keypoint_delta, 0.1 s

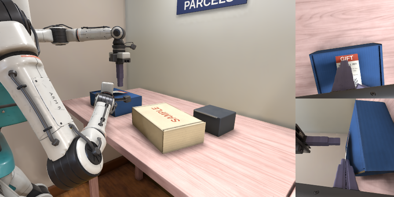R -191 214 874, -15 8 99, -11 99 -10, 0. L -146 190 963, 0 100 0, 68 0 -74, 0. Base. Camera 1110, 0 27 96, 100 -1 0

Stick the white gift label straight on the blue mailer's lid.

R500499500 L500500500 B500500500
